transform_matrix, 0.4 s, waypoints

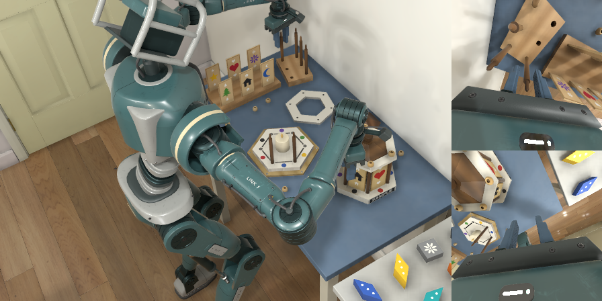R 340 -412 242, 0 0 -100, -42 -91 0, 36. L 619 270 114, 0 0 -100, -99 -11 0, 29. Base. Camera -323 -1111 1413, 28 61 -74, 84 -53 -12
right matrix: 0.908 -0.418 0.002 0.340 -0.418 -0.908 -0.001 -0.412 0.002 0.000 -1.000 0.242; gripper: 0.036
left matrix: 0.109 -0.994 -0.004 0.619 -0.994 -0.109 0.002 0.270 -0.003 0.003 -1.000 0.114; gripper: 0.029
base: 0.000 0.000 0.000

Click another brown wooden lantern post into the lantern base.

left matrix: 0.110 -0.994 -0.002 0.619 -0.994 -0.110 0.002 0.270 -0.003 0.002 -1.000 0.106
